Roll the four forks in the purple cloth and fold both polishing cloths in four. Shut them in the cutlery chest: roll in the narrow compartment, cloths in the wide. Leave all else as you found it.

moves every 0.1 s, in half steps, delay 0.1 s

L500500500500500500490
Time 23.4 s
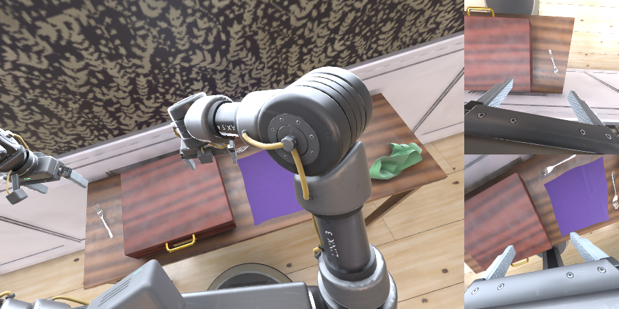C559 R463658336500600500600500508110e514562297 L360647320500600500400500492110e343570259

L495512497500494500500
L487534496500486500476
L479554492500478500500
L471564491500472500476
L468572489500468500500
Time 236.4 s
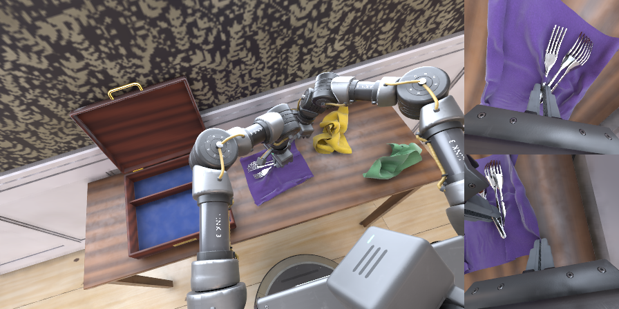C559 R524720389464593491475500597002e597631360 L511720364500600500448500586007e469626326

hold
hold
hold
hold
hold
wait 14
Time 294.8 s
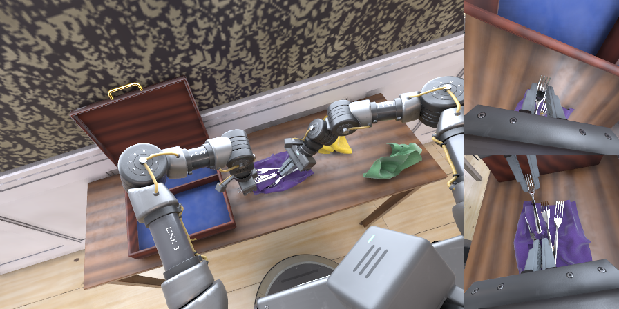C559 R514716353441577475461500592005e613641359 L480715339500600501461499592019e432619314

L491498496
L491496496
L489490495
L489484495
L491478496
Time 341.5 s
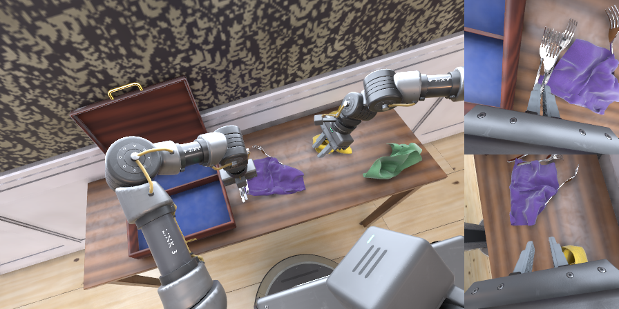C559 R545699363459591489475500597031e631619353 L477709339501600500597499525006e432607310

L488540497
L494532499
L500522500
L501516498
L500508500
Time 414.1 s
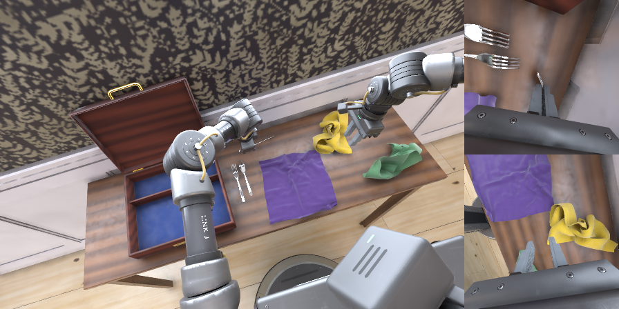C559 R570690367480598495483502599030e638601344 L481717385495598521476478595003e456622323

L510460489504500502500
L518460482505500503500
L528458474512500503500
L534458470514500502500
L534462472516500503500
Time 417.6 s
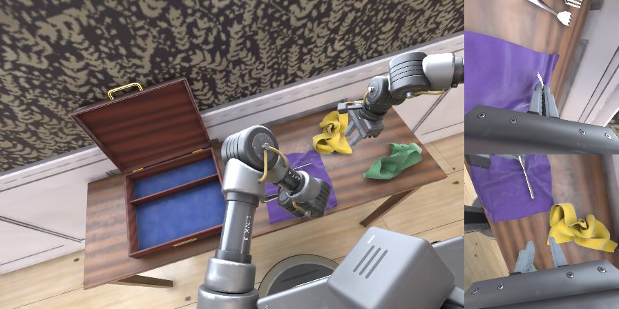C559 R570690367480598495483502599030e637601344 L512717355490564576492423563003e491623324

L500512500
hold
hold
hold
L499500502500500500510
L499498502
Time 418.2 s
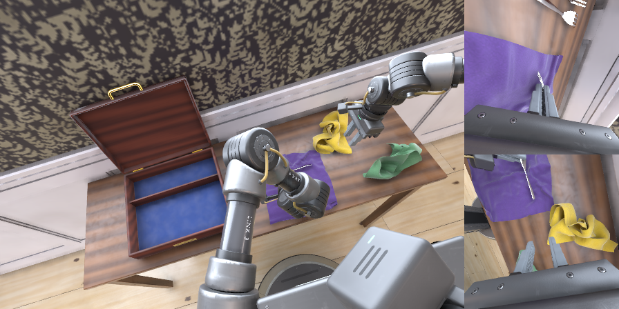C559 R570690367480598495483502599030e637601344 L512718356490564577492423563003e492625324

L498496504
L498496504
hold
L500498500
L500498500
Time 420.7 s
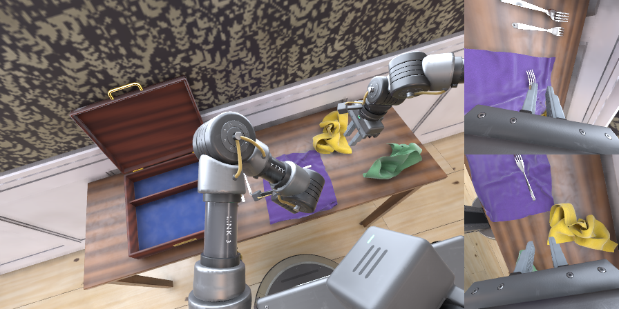C559 R570690367480598495483502599030e637601344 L509703346494578562502438579017e477603320

L482488500482522514500
L480488499481524513500
L479490499481524513500
L477490498481526513500
L479490499481526513503
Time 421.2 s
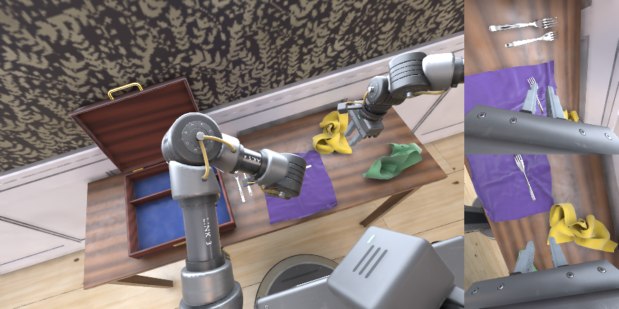C559 R570690367480598495483502599030e637601344 L504701346495587550525453585017e462600318

L479490499481528513500
L478492500481528511500
L478494500484528510500e464490487
L479498501484526510500
L479500501484526510500
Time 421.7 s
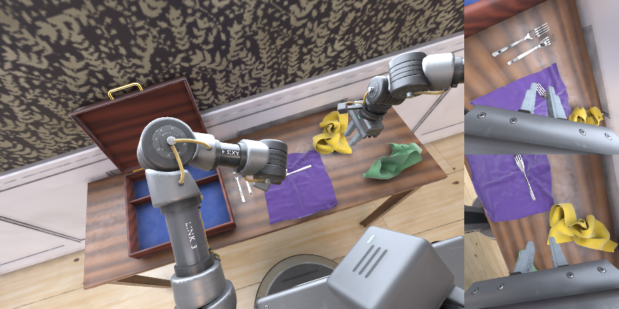C559 R570690367480598495483502599030e637601344 L498699346497593537549470582020e452598315

L479502503483526507500
L476504504483530507500
L475508506485530508500
L476510508486532507500
L476512508484532506500
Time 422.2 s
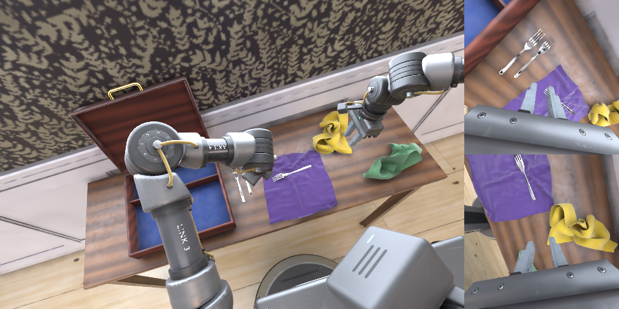C559 R570690367480598495483502599030e637601344 L493700347498597524570484570020e445600313

L474512508484532506500
L474514508485532504500
L475514510486532502500
L477514511486532502500
L478514509488530503500e502504501
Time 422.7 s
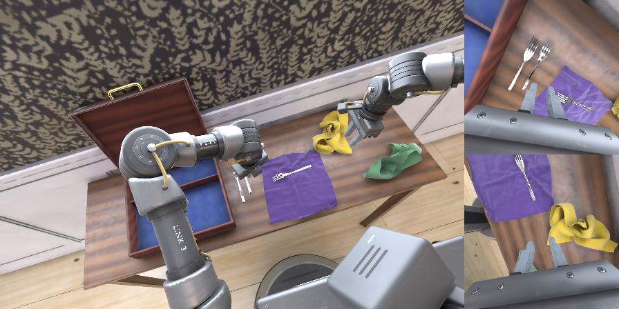C559 R570690367480598495483502599030e637601344 L486704349500599511587495549020e442603313

L479514508488528501500
L480512508490524502500
L483512507491522500500
L484510506491520500500
L487508505494516499500
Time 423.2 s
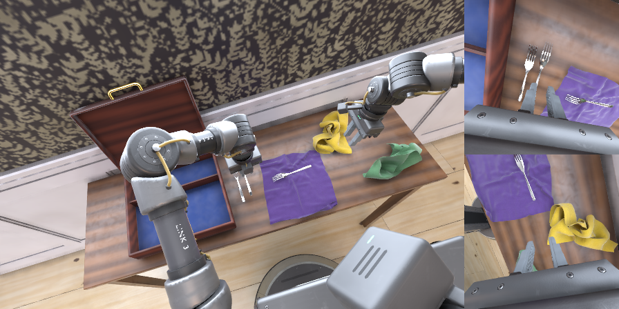C559 R570690367480598495483502599030e637601344 L482707351501600502596499529020e442604314

L492504503496510500500
hold
hold
hold
L499520502
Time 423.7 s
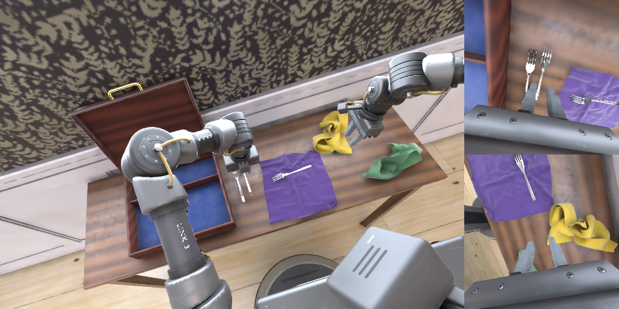C559 R570690367480598495483502599030e637601344 L481708352501600500597499525020e442605314

L497538505
L496550505
L497548505e491550514
L498540504
L498528504
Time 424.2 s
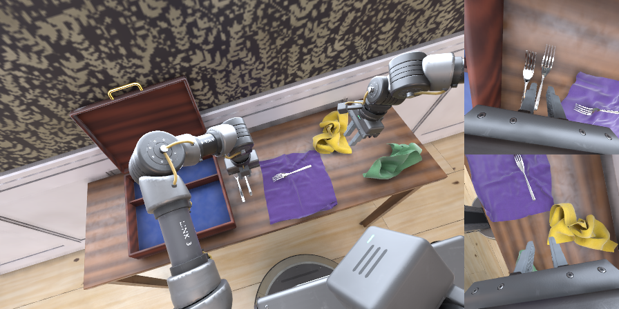C559 R570690367480598495483502599030e637601344 L480718353501600500597499525020e442615317

L497518501
L500514500
L500508500
hold
hold
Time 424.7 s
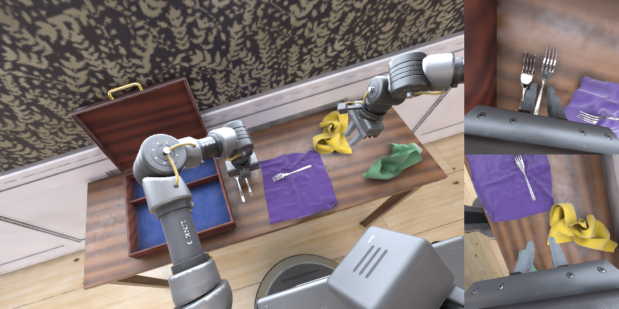C559 R570690367480598495483502599030e637601344 L480721353501600500597499525020e442617318

hold
hold
L500500500500500500494
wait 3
L500500500500500500495
hold
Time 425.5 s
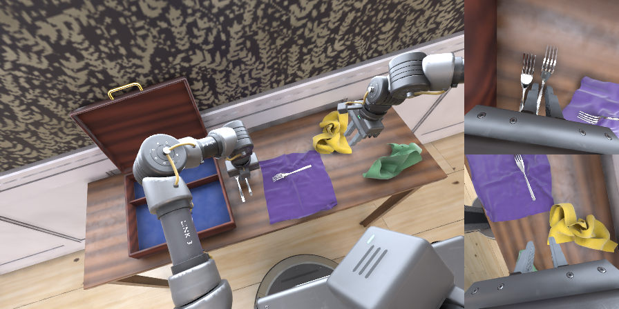C559 R570690367480598495483502599030e637601344 L480721353501600500597499525009e442617318

hold
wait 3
L500500500500500500503
L500500500500500500503
L501500498500500500495
hold
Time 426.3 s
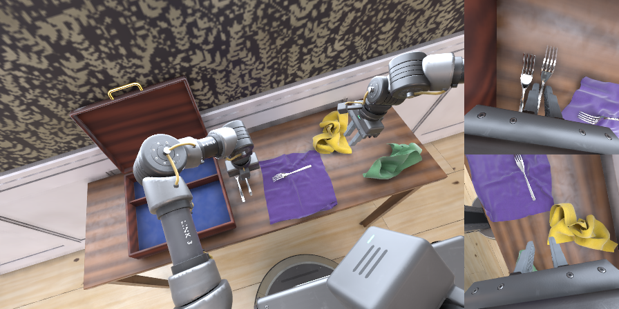C559 R570690367480598495483502599030e637601344 L480722353501600500597499525012e442617318

hold
hold
hold
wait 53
L498486499
L498474499
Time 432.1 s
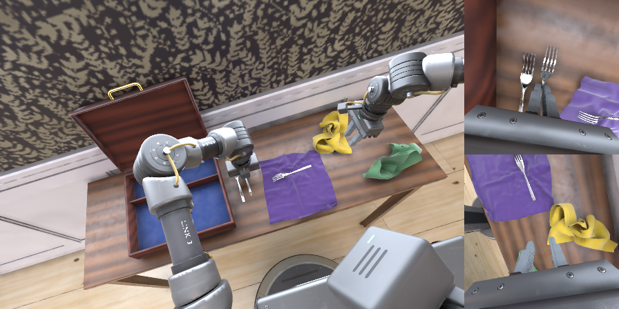C559 R570690367480598495483502599030e637601344 L480721353501600500597499525005e442617318

L500468500
L501470498
L503474499500496500500
L504478500500494500500
L511482501500490500500
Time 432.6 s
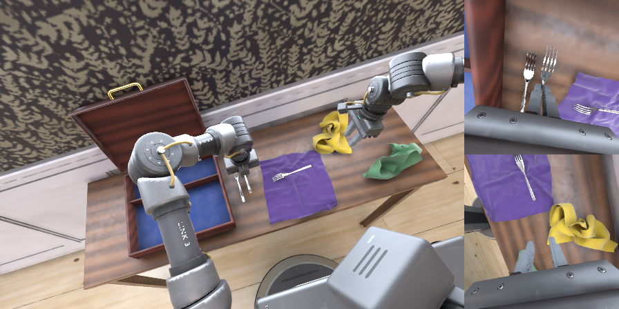C559 R570690367480598495483502599030e637601344 L480714353501600500596499527005e441612316

L515482501500486500500
L520482501500478500500
L522482500500474500500
L527482500500472500500
L531484499500470500500
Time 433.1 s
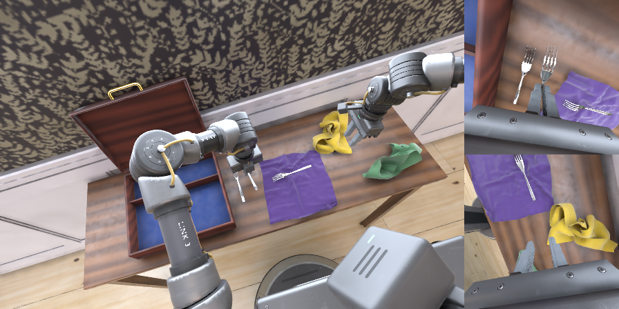C559 R570690367480598495483502599030e637601344 L484710353501600500591499542005e443610317

L531486499500466500500
L534488499500464500500
L533488500500464500500
L536490499500464500500
L534492499500464500500
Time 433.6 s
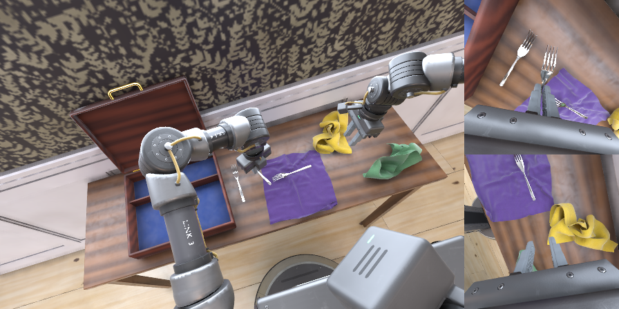C559 R570690367480598495483502599030e637601344 L493706353501600500574499567005e449611319

L533494500500464500500e526496506
L533496500500466500500e528500507
L531496499500468500500
L529500499500470500500
L529502500500470500500
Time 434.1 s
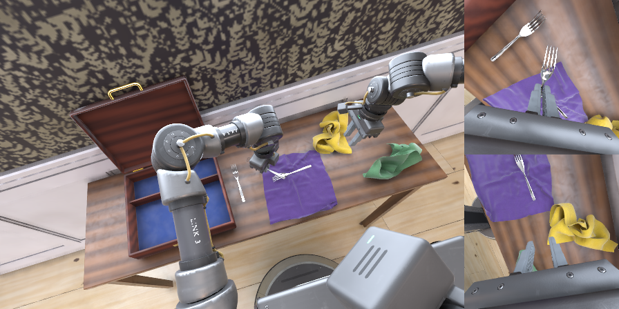C559 R570690367480598495483502599030e637601344 L501705353501600501551499586005e455612320

L529506500500468500500
L531506499500466500500
L531510499500464500500
L533512500500464500500
L533512500500466500500
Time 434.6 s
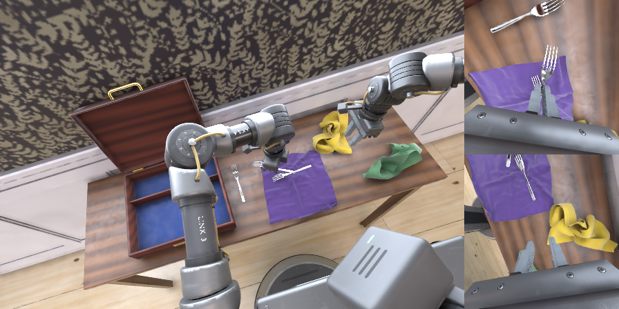C559 R570690367480598495483502599030e637601344 L509707353500600500523500597005e461616323

L533512500500466500500
L533514500500466500500
L531516499500466500500
L529514500500468500500
L527514500500470500500
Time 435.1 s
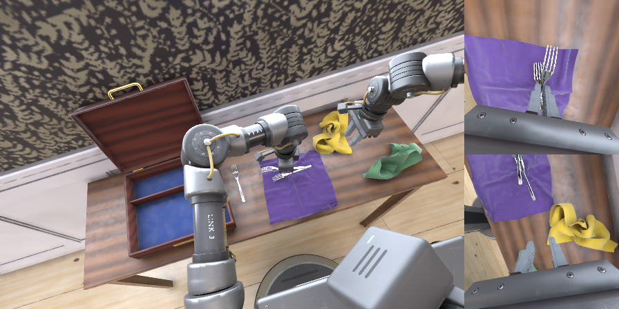C559 R570690367480598495483502599030e637601344 L517711353500600500494500600005e468621325

L526512501503474499500e521510503
L522512500503476499500e526498501
L518510500500480500500e524496500
L515506501500484500500e518496500
L511504501500490500500e513498500
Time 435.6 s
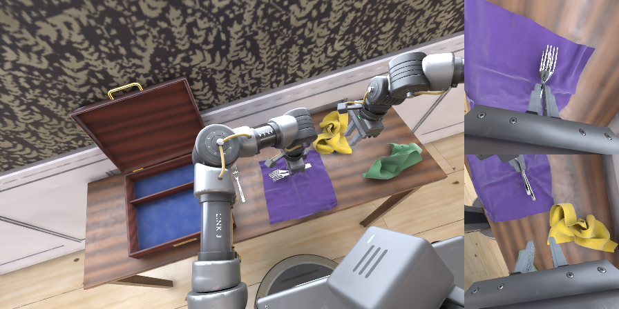C559 R570690367480598495483502599030e637601344 L522714354500600501473499596005e473622325

hold
hold
L498498499
hold
L500502500
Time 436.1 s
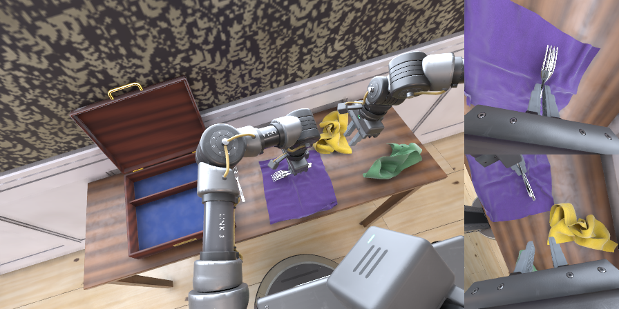C559 R570690367480598495483502599030e637601344 L523714354500600501470499595005e474622325

L500510500
L500518500
L499522502
L502522501
L502520501
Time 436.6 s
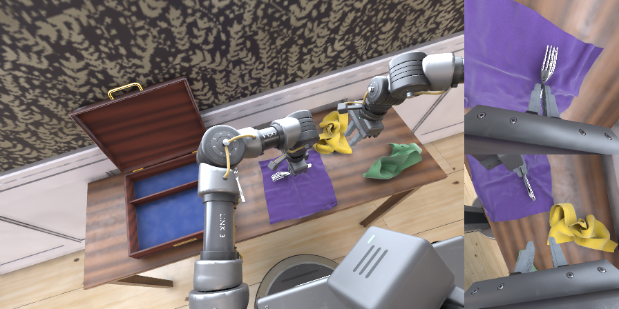C559 R570690367480598495483502599030e637601344 L523718354500600501470499595005e475625326

L500514500
hold
hold
hold
hold
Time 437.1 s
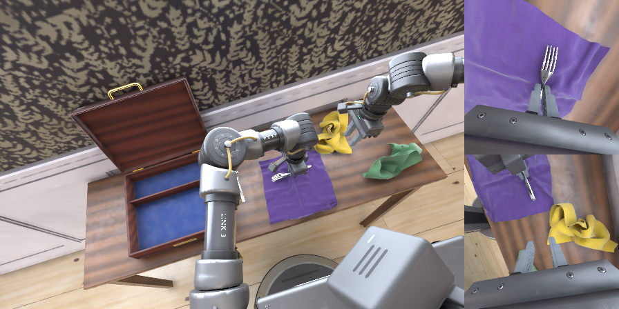C559 R570690367480598495483502599030e637601344 L523720354500600501470499595005e475626326

L500500500500500500504
hold
L500500500500500500510
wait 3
L500496500
L500484500
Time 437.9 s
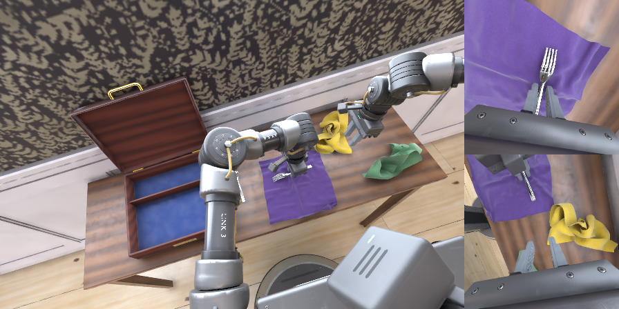C559 R570690367480598495483502599030e637601344 L523720354500600501470499595015e475626326

L500470500500500500503
L500460500
L500458500
L498472499
L498488499
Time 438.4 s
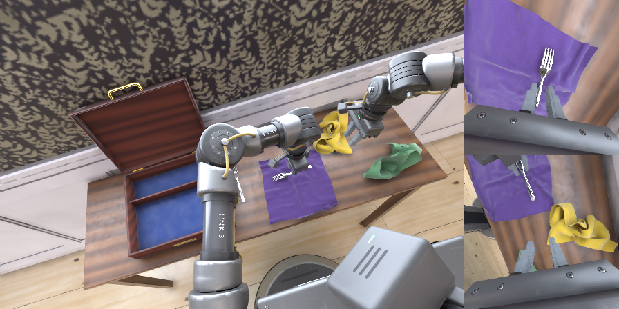C559 R570690367480598495483502599030e637601344 L523712354500600501470499595018e474620325

hold
hold
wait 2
L492498498500508500500
L484494497500516500500
L477490498500522500500
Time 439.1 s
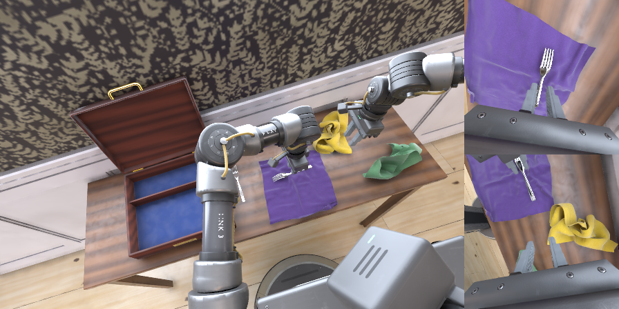C559 R570690367480598495483502599030e637601344 L522711354500600501473499596018e472620325

L475490497500524500500
L473488496500526500500
L472488498500528500500
L470488497500530500500e475476492
L469488496500532500500
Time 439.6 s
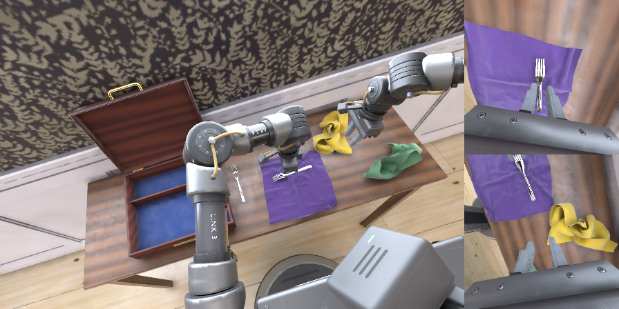C559 R570690367480598495483502599030e637601344 L516708353500600501495499600018e466615323

L467486495500532500500
L467488495500532500500
L467488495500534500500
L464488496500534500500
L464490496498534499500
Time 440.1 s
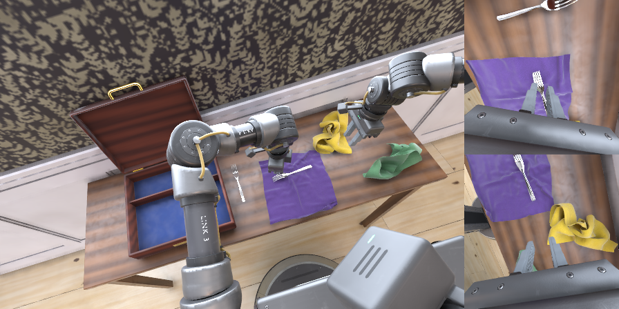C559 R570690367480598495483502599030e637601344 L508705352500600501524499597018e459611321

L465494494498532499500
L467496495500532500500
L466496497502532501500
L464498496499532502500
L462502495499532502500e477486489
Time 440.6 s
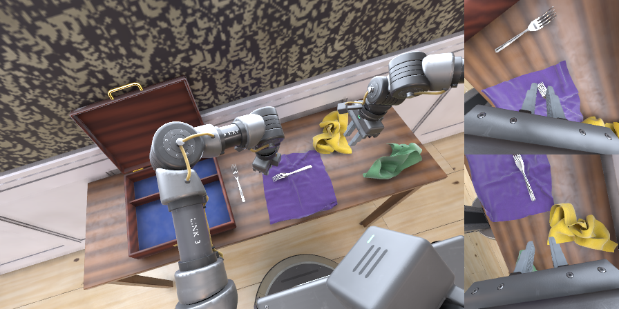C559 R570690367480598495483502599030e637601344 L499704351501600501550499586018e452608319

L461506494500534500500e475488488
L459508494500536500500
L459510494500538500500
L457512493500538500500
L456514494500538500500
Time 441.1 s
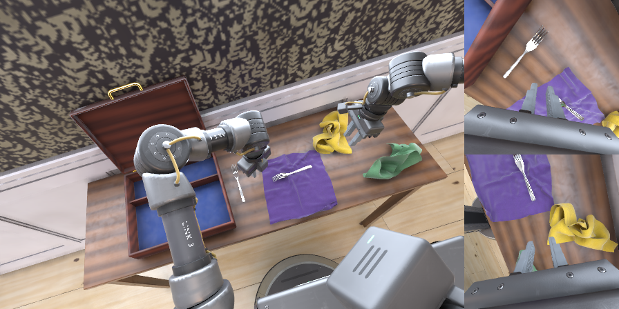C559 R570690367480598495483502599030e637601344 L489706349500600500575499567018e445606316

L454514494500536500500
L457514493500536500500
L459514494500534500500
L464512496500530500500
L469512496500526500500
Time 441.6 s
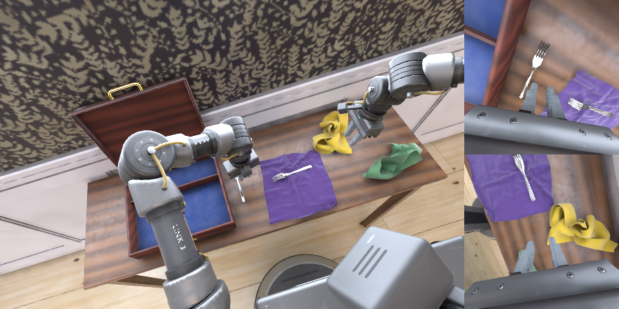C559 R570690367480598495483502599030e637601344 L478710348501600500591499540018e437607313

L473510496500524500500
L478508496500520500500
L486504498
L496500498500504500500
L500500500
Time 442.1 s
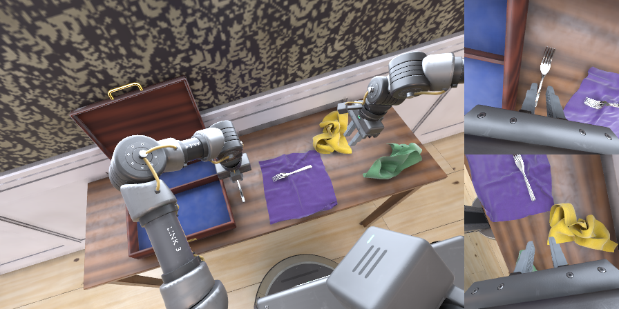C559 R570690367480598495483502599030e637601344 L473712347501600500597499525018e434607312

hold
hold
R480508495501498498497 L500502500
R461516488503496495500 L501504498
R443524484503494493500e435496524 L500508500
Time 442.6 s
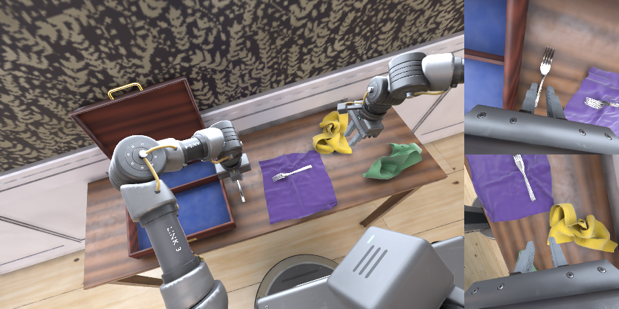C559 R568691366480598495482502598027e634601346 L473712347501600500597499525018e435608312

R437526483503494493494e426498525 L498510499
R433528481503492493500e419504526 L500510500
R433530481503492493497e418506523 L501510498
R435532482503494493500 L500510500
R439532484503494493500 L500510500
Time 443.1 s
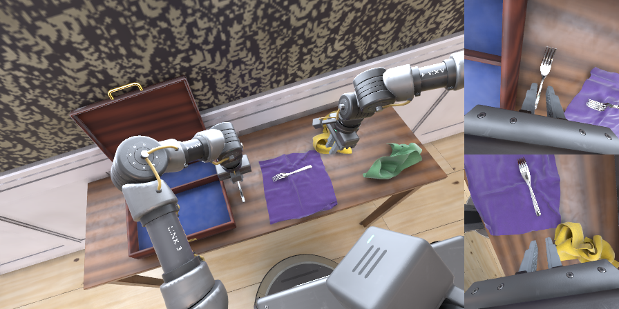C559 R552698362487599497477500597018e614602352 L473714347501600500597499525018e435610312

R442532483502496492500 L500510500
R447534486501496494500 L500512500
R449536487503496493500 L500516500
R449538487503496493497 L502516501
R451538487503496493500 L500516500
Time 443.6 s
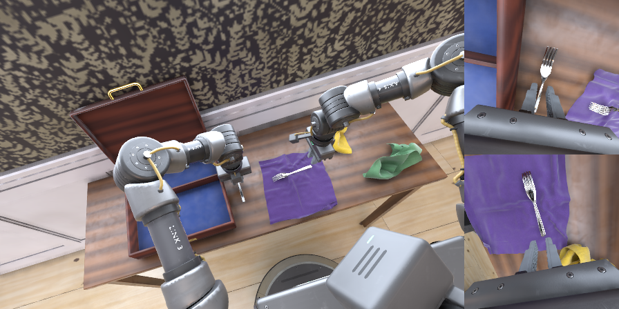C559 R538707358494600499473500596018e594607354 L473718347501600500597499525018e435612314

R457536488502498492500e429520499 L500514500
R465530490501498494500e440514496 L500512500
R470526492502498496500 L503510499
R482516496501498498500 L501506498
hold
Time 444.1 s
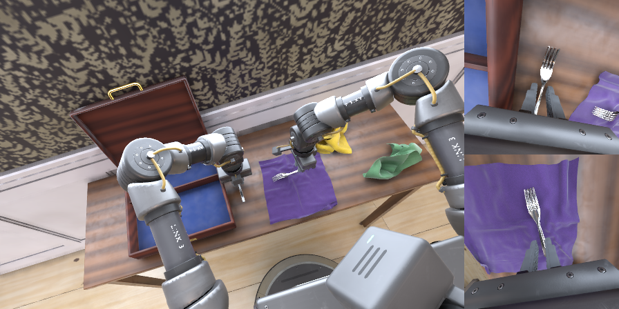C559 R529715355500600500471500596015e580612354 L473721347501600500597499525018e435614314

L500500500
hold
hold
R500506500 L500500500500500500496
R501516498 L500500500500500500493
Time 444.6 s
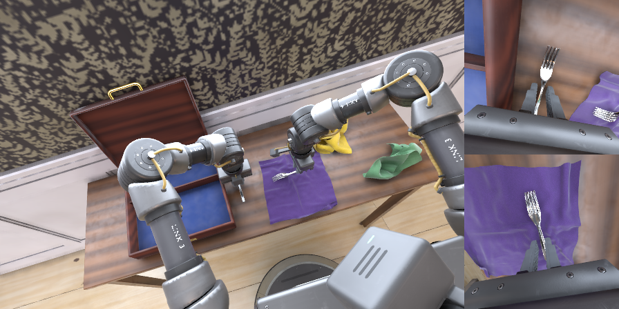C559 R528715355500600500470500596015e580612354 L473721347501600500597499525018e435614314

R503522499
R502524501 L500498500500500500497
R500520500
R501514498
R501508498
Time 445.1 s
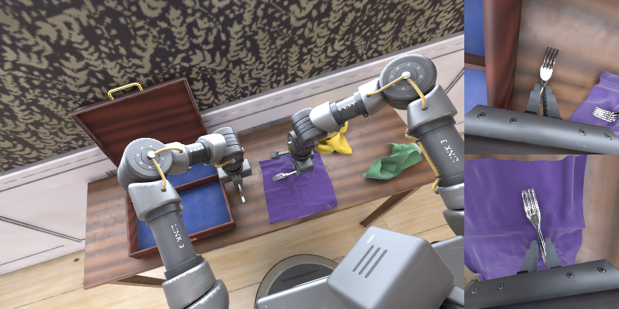C559 R529720355500600500470500596015e580616355 L473721347501600500597499525007e435614314

hold
hold
R498500499500500500497 L500500500500500500503
L500500500500500500503
L500500500500500500503
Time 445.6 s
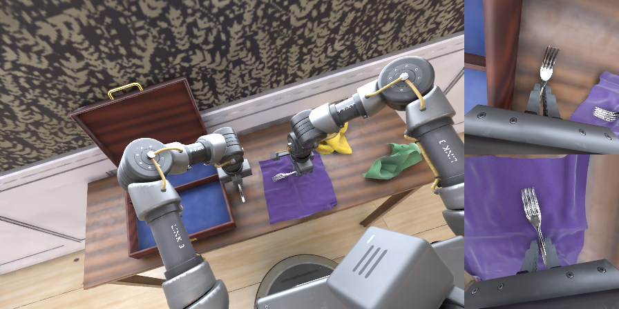C559 R528721355500600500470500596012e580616355 L473721347501600500597499525007e435614314

L501500498500500500503
L501500498500500500497
hold
hold
hold
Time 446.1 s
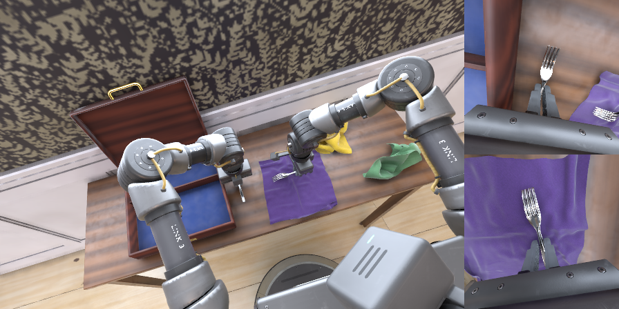C559 R528721355500600500470500596012e580616355 L473721347501600500597499525006e435614314

L500500500500500500497
hold
R500498500500500500497
R500500500500500500504
hold
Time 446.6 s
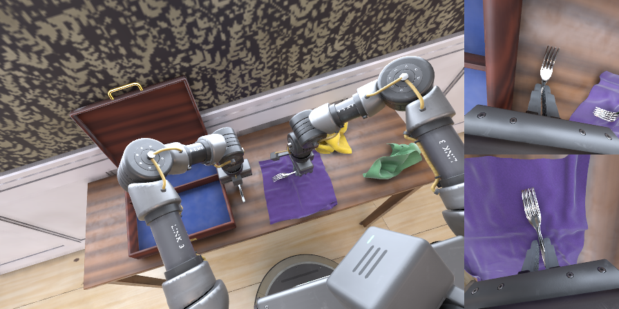C559 R528721355500600500470500596007e580616355 L473721347501600500597499525005e435614314

hold
R500500500500500500506
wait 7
R500496500 L500492500
R500494500 L500482500
R500490500 L500474500
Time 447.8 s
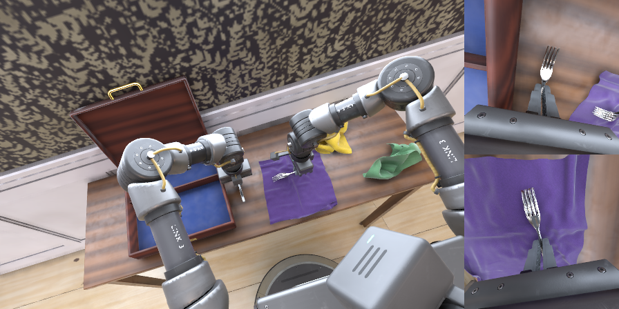C559 R528721355500600500470500596007e580616355 L473719347501600500597499525005e435613314

R501488498 L500474500
R501490498 L500476500
R502492501 L500480500
L500488500
L500494500
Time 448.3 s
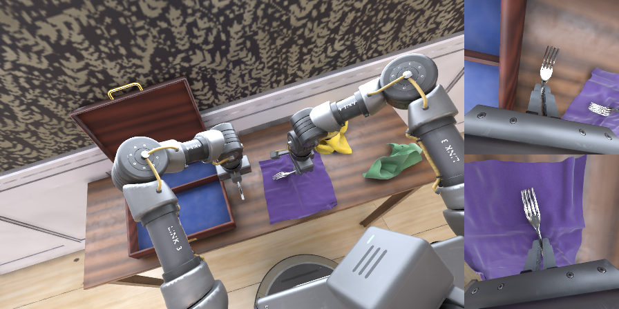C559 R529718355500600500470500596007e580614355 L473714347501600500597499525005e434610312

hold
hold
hold
R500500500500508500500 L503492499500504500500
R499500502500514500500 L504486500500510500500
R501500503500520500500 L506478501500514500500
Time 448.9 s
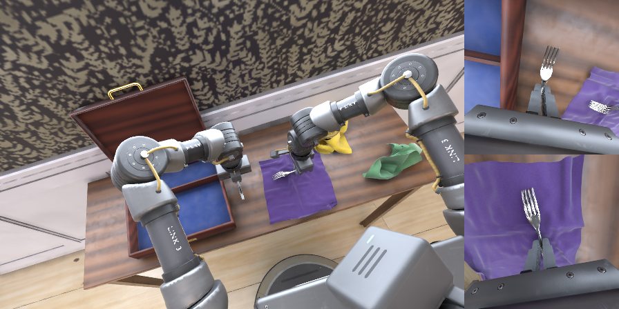C559 R528719355500600500475500597007e580615355 L473713347501600500597499522005e435609312

R501500503500520500500 L508476502500518500500
R499500502500518500500 L508478502500518500500
R499500502500514500500 L508480502500520500500
R499504502 L510482503500522500500
R500508500 L513484502500526500500
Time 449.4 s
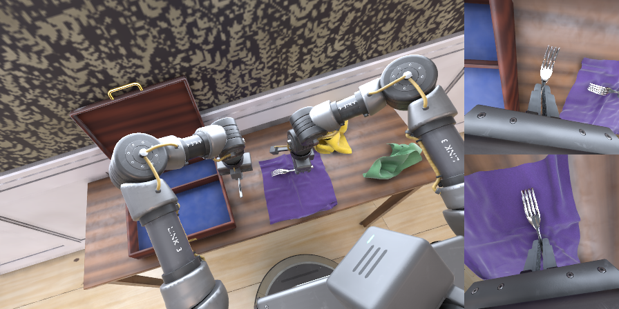C559 R528719356500600500488500599007e581616355 L475707348501600500600499506005e436604311

R500510500 L514486502500524500500
R500510500 L512488503500522500500
R500506500 L505492503500514500500
L502498501
hold
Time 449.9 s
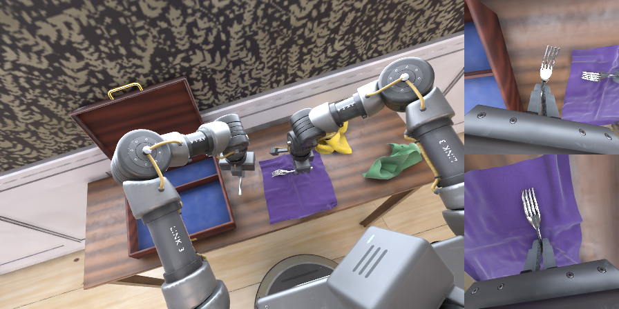C559 R528721356500600500488500599007e580618355 L478705348501600500600499491005e439602312

hold
R500500500500500500510
R500500500500500500503
R500500500500500500508
hold
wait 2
